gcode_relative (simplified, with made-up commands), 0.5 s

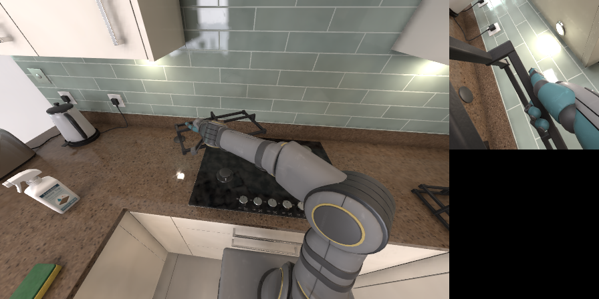R 512 320 245, 49 8 -87, 67 60 44, 0, tips 47 87 60, 18 42 67, 4 39 67. Base. Head 6 43. Camera 23 169 619, 73 8 -68, 11 -99 0

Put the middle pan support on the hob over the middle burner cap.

G91 G1 X5.5 Y-84.9 Z6.9 A-0.2 B0.4 C15.7 S0.0
